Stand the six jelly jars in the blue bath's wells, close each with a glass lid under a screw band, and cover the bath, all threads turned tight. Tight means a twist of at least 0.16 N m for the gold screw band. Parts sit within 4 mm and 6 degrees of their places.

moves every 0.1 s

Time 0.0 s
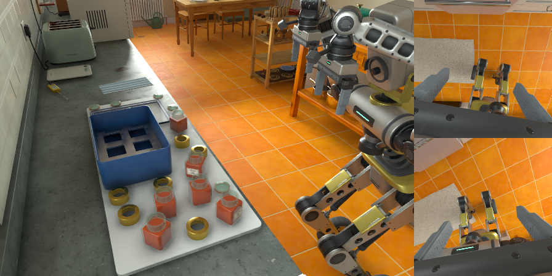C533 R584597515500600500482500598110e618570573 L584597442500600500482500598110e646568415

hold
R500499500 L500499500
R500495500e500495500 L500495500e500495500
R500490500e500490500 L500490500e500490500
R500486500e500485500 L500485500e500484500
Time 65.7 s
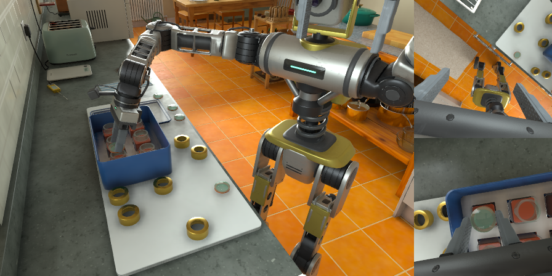C533 R436625430468594485457500590041e461568511 L553536374500600500425500567110e618507390

R500510499
R500507500
R500505500
R500503500
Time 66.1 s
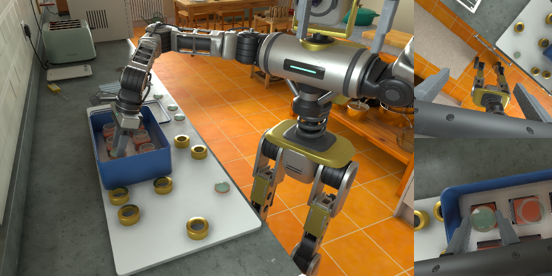C533 R436628430468594485457500590041e461570510 L553536374500600500425500567110e618507390

hold
hold
R500501500500500499522
hold
R500501500500500500500
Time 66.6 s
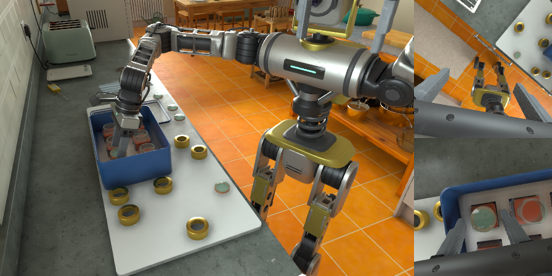C533 R436629430469594484457501590063e461570510 L553536374500600500425500567110e618507390

hold
R501494500
R501484499
R502474492501500499500
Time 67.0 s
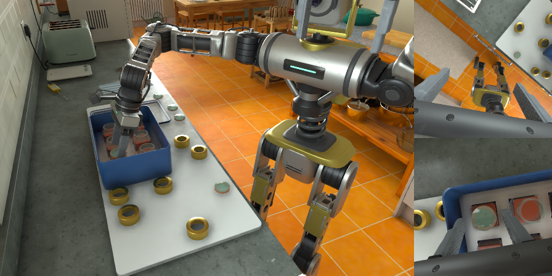C533 R436626430469594484457501590063e461569511 L553536374500600500425500567110e618507390

R506467480502500496500
R510474468503500494500
R513489459504500493500
R515506455504500492500
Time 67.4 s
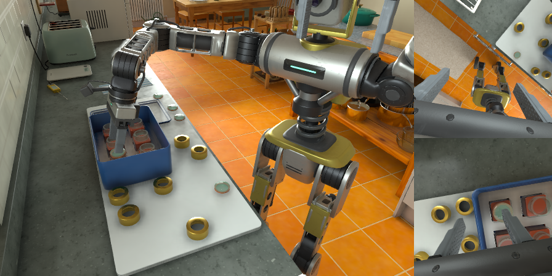C533 R440616418476596488457500590063e460565497 L553536374500600500425500567110e618507390

R516516454504500492500
R515523456504500492500e509506447
R514525457504500492500
R513528461503500492500
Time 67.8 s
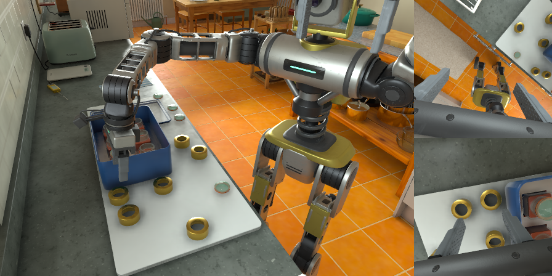C533 R445623402486599494457500590063e464567473 L553536374500600500425500567110e618507390

R512531465503500492500
R509530474503500493500
R506526485503500494500
R502518494
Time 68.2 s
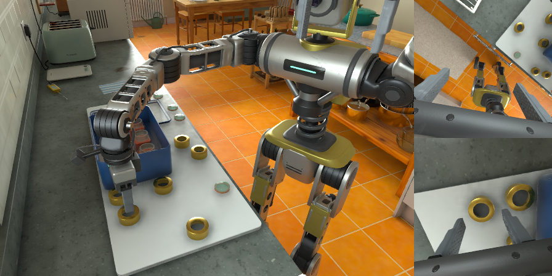C533 R450637388499600500457500590063e472575457 L553536374500600500425500567110e618507390

R500508498500500499500
hold
hold
hold
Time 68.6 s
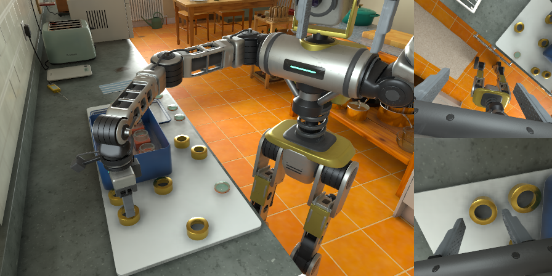C533 R451639387500600500457500590063e473576456 L553536374500600500425500567110e618507390

R499511500
R500522500
R500524501
R500516500
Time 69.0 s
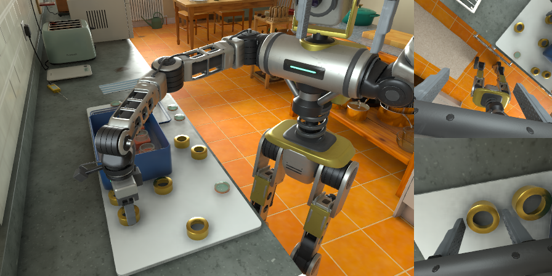C533 R450646388500600500457500590063e473580455 L553536374500600500425500567110e618507390

R500510500
R500506500
hold
hold
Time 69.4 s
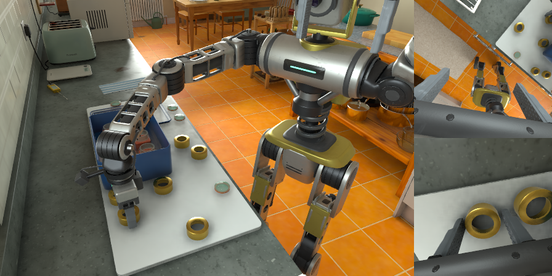C533 R450649387500600500457500590063e474581455 L553536374500600500425500567110e618507390

hold
R500500500500500500460
R500500500500500500460
R500500500500500500460
R500500500500500500490
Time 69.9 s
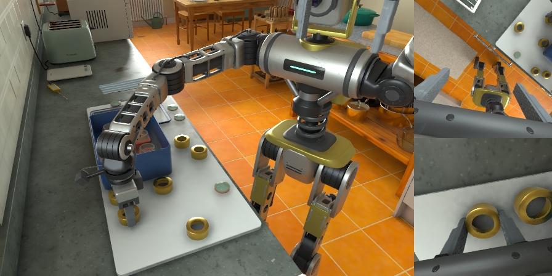C533 R450649387500600500457500590051e474581455 L553536374500600500425500567110e618507390

R500494500500500500490
R500484501500500500490
R498471506500498500500
R496459512500495500500
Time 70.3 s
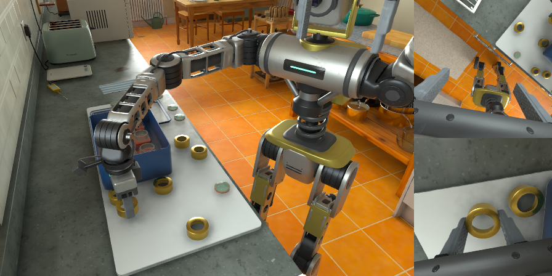C533 R450642388500600500456500590051e472578457 L553536374500600500425500567110e618507390

R493455520500493499500
R490458529500491499500
R488465536501490500500
R486471541501490500500
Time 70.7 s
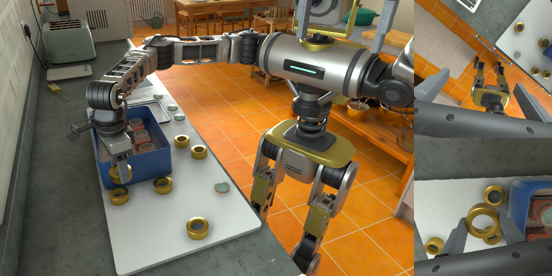C533 R446623402500600500443500582051e465569470 L553536374500600500425500567110e618507390

R485477544500490499500
R484482547500490499500
R485488547500490500500
R485495546501490500500
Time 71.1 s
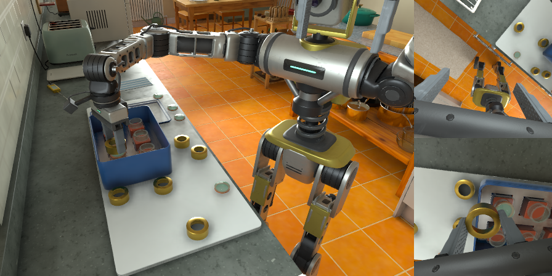C533 R440617419500600499433501574051e461566488 L553536374500600500425500567110e618507390

R488503537501491500500
R492513523501493500500e499502519
R496515510500495500500
hold
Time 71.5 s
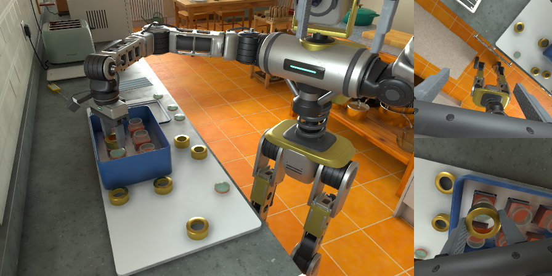C533 R436621430500600500425500566051e460567498 L553536374500600500425500567110e618507390

R500502501
hold
hold
R500510499
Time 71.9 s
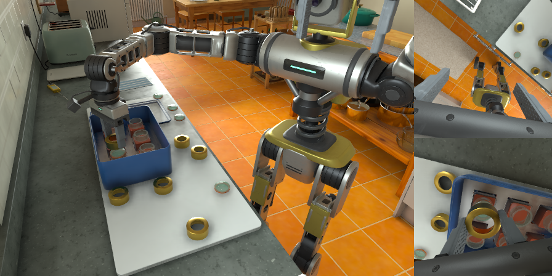C533 R436621430500600500425500566051e460567499 L553536374500600500425500567110e618507390

R500520499
R500520500
R500514500
R500509500
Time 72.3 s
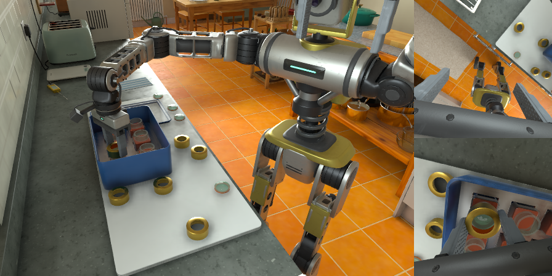C533 R436628430500600500425500566051e460570498 L553536374500600500425500567110e618507390

R500507500
R500504500
hold
hold
hold
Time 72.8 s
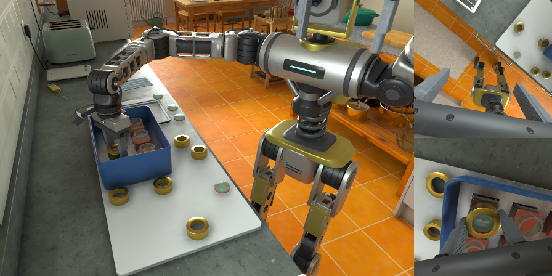C533 R436630430500600500425500566051e460571498 L553536374500600500425500567110e618507390

R500502500
R500504500500503500500
R500504500500522500500
R500503500500542500500
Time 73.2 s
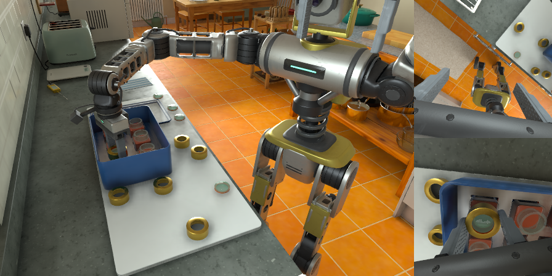C533 R436630430500600500440500580051e460571498 L553536374500600500425500567110e618507390

R500503501500552499500
R500503501500555499500
R500503500500555500500e500498499
R500503500500555500500
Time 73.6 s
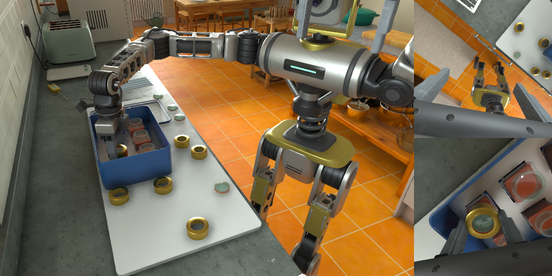C533 R436630430500600500514500599051e460571498 L553536374500600500425500567110e618507390

R500503500500555500500
R500503500500555500500
R500503500500555500500
R500503500500555500500
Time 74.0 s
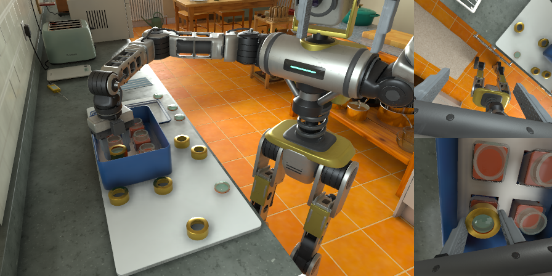C533 R436631430500600500581500559051e460571498 L553536374500600500425500567110e618507390

R500503500500555500500e500499500
R500503500500555500500
R500503500500555500500
R500503500500555500500
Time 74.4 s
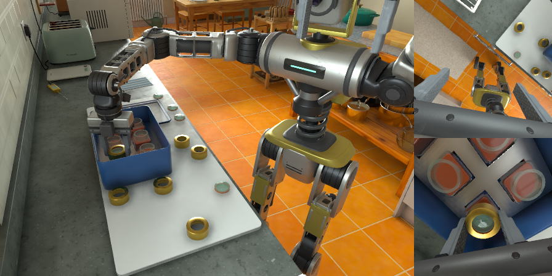C533 R436631430500600500599500484051e460571498 L553536374500600500425500567110e618507390

R500503500500556500500e500498499
R500503500500556500500
R500503500500555500500
R500503500500555500500
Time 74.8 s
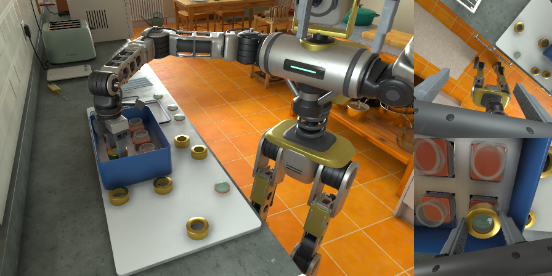C533 R436631430500600500558500418051e460570498 L553536374500600500425500567110e618507390

R500503500500555500500
R500503500500555500500
R500503500500555500500e500497499
R500503500500555500500
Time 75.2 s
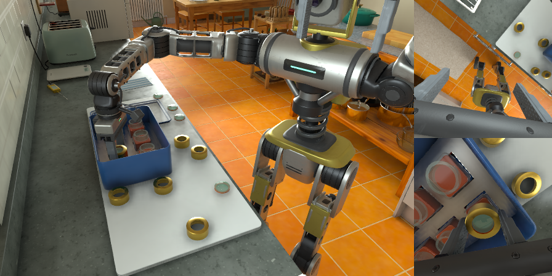C533 R436631430500600500492500400051e460570498 L553536374500600500425500567110e618507390

R499503500500555500500
R499503500500555500500
R500503500501555500500
R500503500501555500500
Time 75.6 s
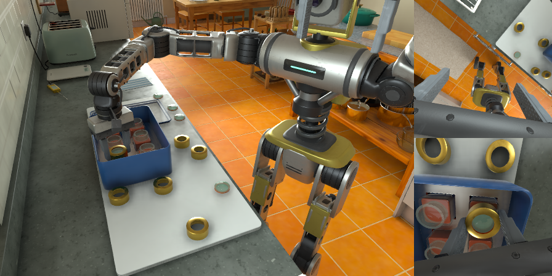C533 R436631430500600500417500444051e460569498 L553536374500600500425500567110e618507390

R500503500500555500500
R500503500500552500500e500497499
R500502500501533500500
R500502500500513500500
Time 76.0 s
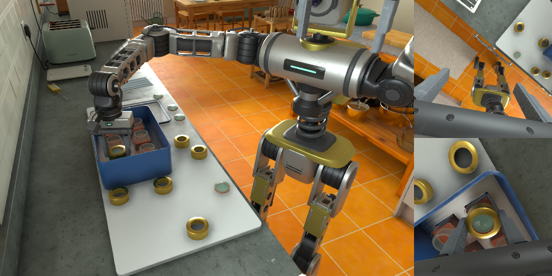C533 R436631430500600500400500497051e460568498 L553536374500600500425500567110e618507390

hold
hold
R500502500501500500512
hold
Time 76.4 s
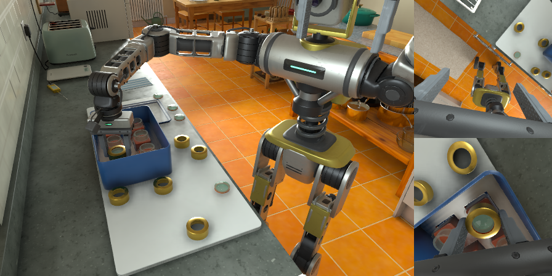C533 R436631430500600500400500500053e460568498 L553536374500600500425500567110e618507390

R500502500500500500500
hold
R500500501500497500500
R500500500500479500500
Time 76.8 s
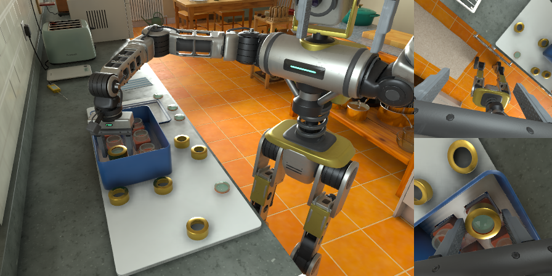C533 R436632430500600500400500498063e460569498 L553536374500600500425500567110e618507390

R500500500500460500500
R500500500500450500500
R500500500500449500500
R500500500500449500500
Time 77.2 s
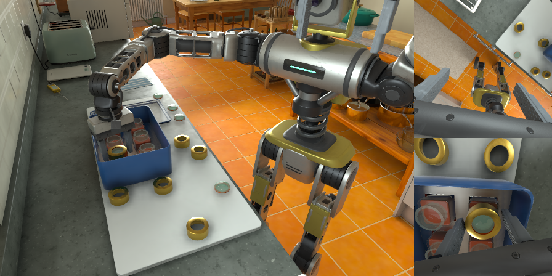C533 R436632430500600500428500431063e460570498 L553536374500600500425500567110e618507390

R500499500500448500500
R500500500500448500500e500497499
R500500500500448500500
R500499500500449500500
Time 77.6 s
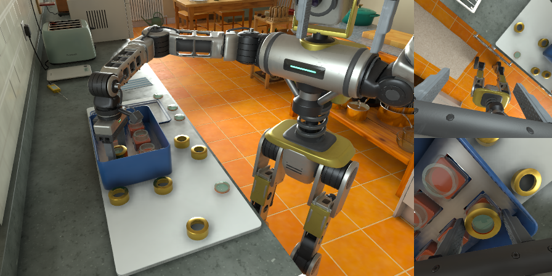C533 R436631430500600500486500401063e460569498 L553536374500600500425500567110e618507390

R500500500500449500500
R500500500500448500500
R500500500500448500500
R500500500500448500500
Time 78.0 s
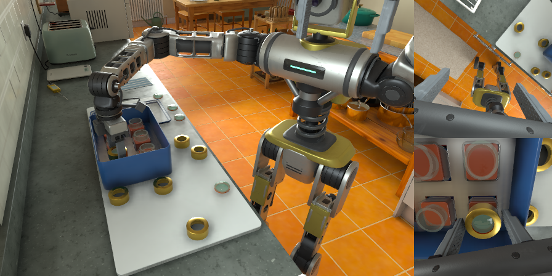C533 R436631430500600500565500424063e460570498 L553536374500600500425500567110e618507390

R500500500500449500500
R499500500500449500500
R500500500500448500500
R500500500500448500500e500497499
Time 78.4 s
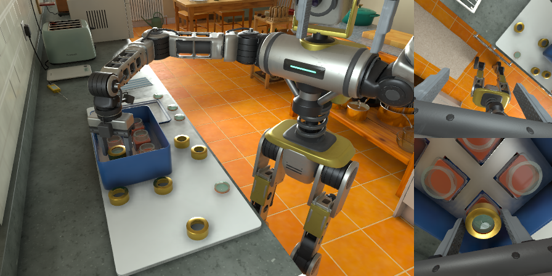C533 R436631430500600500599500489063e460571498 L553536374500600500425500567110e618507390

R500499500500449500500
R500499499500449500500
R500500500500452500500
R500500500500469500500
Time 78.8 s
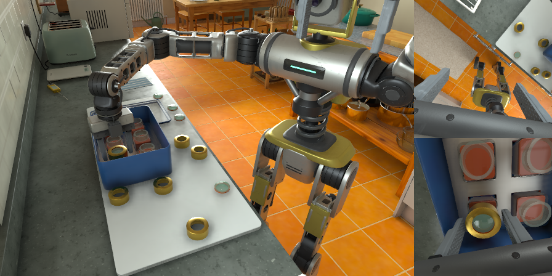C533 R436631430500600500583500555063e460571498 L553536374500600500425500567110e618507390

R500500500500488500500
hold
hold
R500500500500500500485
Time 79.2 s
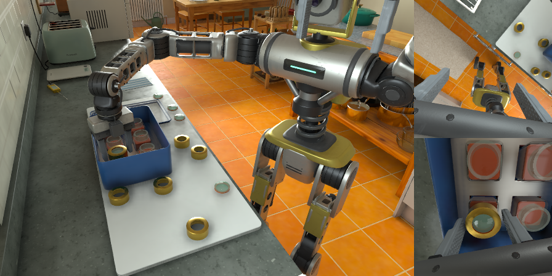C533 R436631430500600500581500559062e460571498 L553536374500600500425500567110e618507390

hold
hold
hold
R500500500500504500495
R500500500500522500500
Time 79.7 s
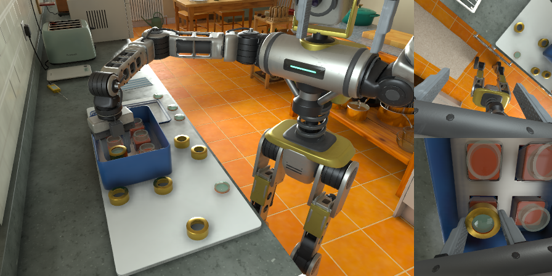C533 R436631430500600500582500558051e460571498 L553536374500600500425500567110e618507390

R500501500500541500500
R499501500499550500500
R499501500499552500500
R499501500499553500500e500496500
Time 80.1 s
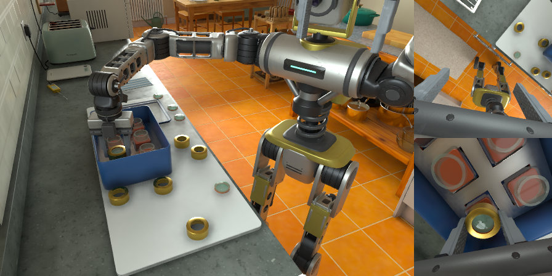C533 R436631430500600500600500495051e460571498 L553536374500600500425500567110e618507390

R499502500500553500500
R499502500500552500500
R499502501500552500500
R499502501499553501500
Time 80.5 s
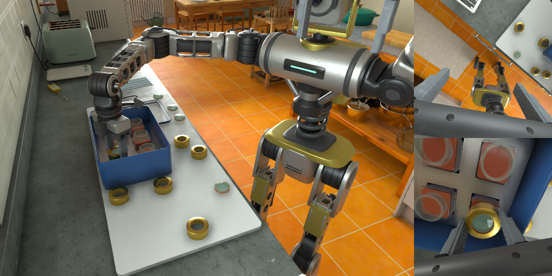C533 R436631430500600500569500428051e460570498 L553536374500600500425500567110e618507390

R500503501500553501500
R500503501500553500500
R500503501500553500500
R500503501500553500500e500498500
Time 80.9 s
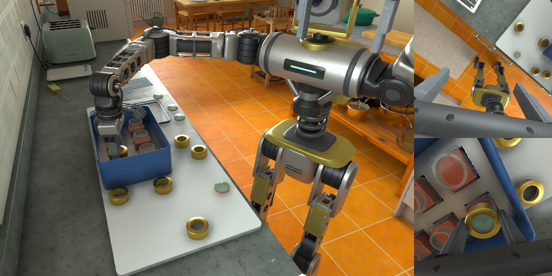C533 R436632430500600500499500400051e460570499 L553536374500600500425500567110e618507390

R499503500500551500500
R500503500500541501500
R500503500499533500500
R499503501499524500500
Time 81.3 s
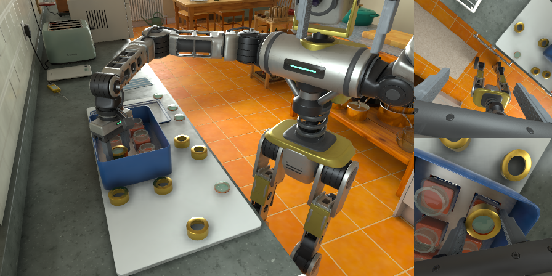C533 R436632430499600500448500415054e460570498 L553536374500600500425500567110e618507390

R498503501500518500492
R499503501500510500500
hold
hold
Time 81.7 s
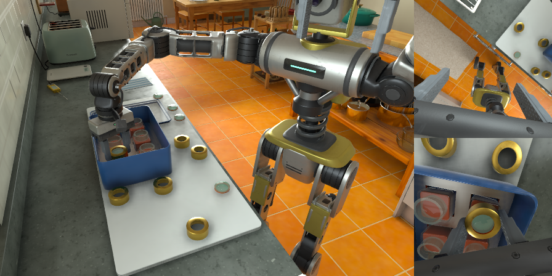C533 R436632431499600500431500427052e460570498 L553536374500600500425500567110e618507390

hold
hold
R500502500500513500500
R500501500500523500500
R500501500500518500500
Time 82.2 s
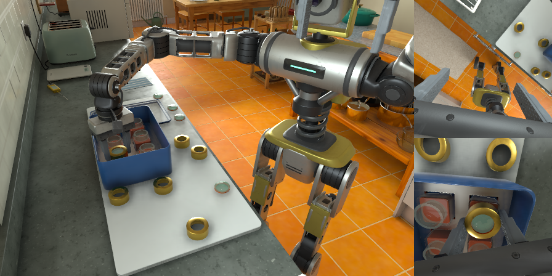C533 R436632431499600500422500438053e460570498 L553536374500600500425500567110e618507390

R500501500
hold
hold
hold
R500501500500503500511
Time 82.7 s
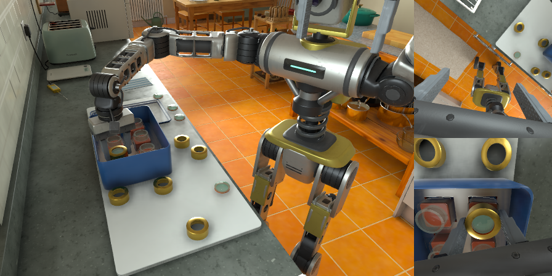C533 R436632430499600500418500442052e460570498 L553536374500600500425500567110e618507390

hold
hold
R500500500
R500495500
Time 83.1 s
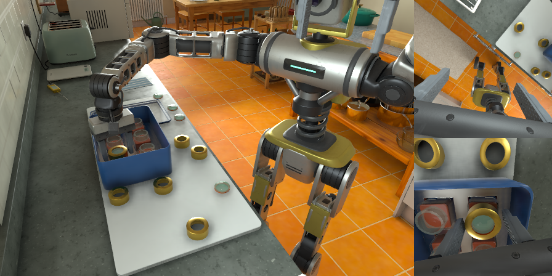C533 R436632431499600500417500444063e460570498 L553536374500600500425500567110e618507390

R500485500
R503474499500497500500
R508464498500491500500e502483502
R518465496500485500500
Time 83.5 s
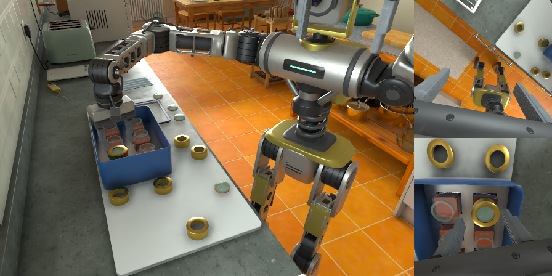C533 R438620430499600500422499438063e460566499 L553536374500600500425500567110e618507390

R531475493500482500500
R540488490500481500500
R543498489500481500500
R544505490500481500500
